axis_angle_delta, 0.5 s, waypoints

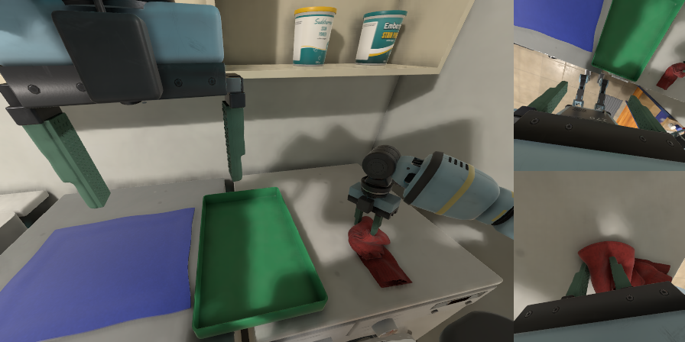R 452 -449 870, -14 -4 -99, -95 -27 14, 37. L 365 4 1205, 0 0 -100, 0 -100 0, 110. Base. Head -18 33. Camera 207 -28 1304, 79 -26 -55, -32 -95 0

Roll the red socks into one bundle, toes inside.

right position: -0.3 -0.2 -0.3; rotation: 0.32 -0.95 0.04 0.7; gripper: 1.8
left position: 0.1 -0.1 0.0
base: 0.0 0.0 0.0
